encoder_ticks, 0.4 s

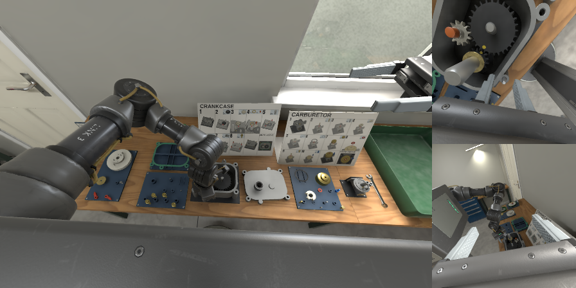R joints 37 71 -1 120 -57 48 -96, 411 -291 549, 10 97 -24, 99 -13 -8, 110. L joints 78 1 -117 116 -70 -22 -45, 318 55 94, 0 1 -100, -94 -35 0, 38. Torso joints 875. Base. Head 3 56. Camera 121 3 750, 56 3 -83, 5 -100 0
2467,2851,2041,3410,1399,2595,961,110,2933,2060,714,3370,1246,1792,1531,38,875,0,0,2048,2081,2686

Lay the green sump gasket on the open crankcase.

2467,2851,2041,3411,1399,2595,961,110,2951,2071,725,3396,1241,1801,1543,38,875,0,0,2048,2080,2685
